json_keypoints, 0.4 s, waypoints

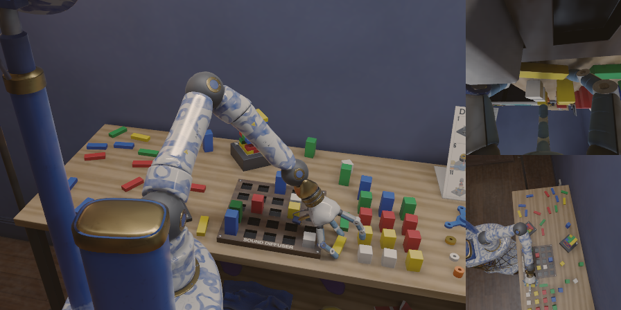R 281 -461 25, -20 -61 -76, 72 -62 31, 86, tips 0 -53 147, 43 25 146, -42 25 146. Base. Camera -674 -199 915, 84 5 -54, 6 -100 0
{"arm": {"points": [304.8, -387.2, 117.1, 243.3, -427.9, 8.7, 318.8, -493.7, 41.9], "thumb": [0.0, -53.1, 146.6], "index": [43.2, 25.5, 146.3], "middle": [-42.5, 24.5, 146.3]}, "base": [0.0, 0.0, 0.000]}

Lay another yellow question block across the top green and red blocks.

{"arm": {"points": [305.0, -385.7, 128.0, 251.4, -433.3, 23.0, 311.7, -485.4, 49.4], "thumb": [0.0, -46.2, 146.7], "index": [36.8, 20.9, 146.2], "middle": [-36.0, 21.0, 146.3]}}
